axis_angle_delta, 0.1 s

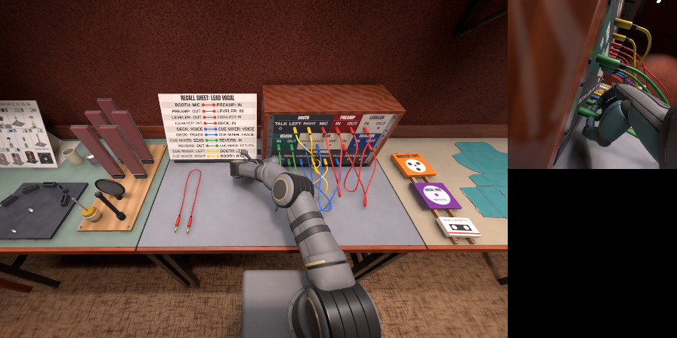R 635 47 45, 52 -43 -73, -5 -88 48, 1, tips 12 29 89, 16 47 91, 5 38 53. Base. Head 0 49. Camera 16 159 711, 66 0 -75, 0 -100 0

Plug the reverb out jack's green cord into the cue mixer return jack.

position: 1.1 0.0 0.1; rotation: -0.24 -0.19 0.95 0.3; gripper: 0.0; thumb: 0.5 2.0 -1.1; index: 0.4 -1.9 -1.3; middle: 0.0 0.0 0.0
